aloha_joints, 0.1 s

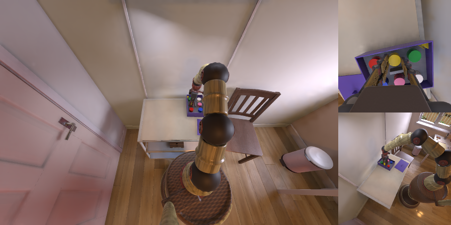R joints 29 34 31 73 3 42 -87, 611 -314 85, 2 2 -100, 83 -56 0, 38. Torso joints 230. Base. Camera 45 160 951, 52 -22 -83, -38 -92 0
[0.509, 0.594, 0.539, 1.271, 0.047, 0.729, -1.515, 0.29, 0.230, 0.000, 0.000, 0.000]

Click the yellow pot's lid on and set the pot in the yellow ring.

[0.508, 0.595, 0.540, 1.272, 0.047, 0.728, -1.515, 0.37, 0.230, 0.000, 0.000, 0.000]
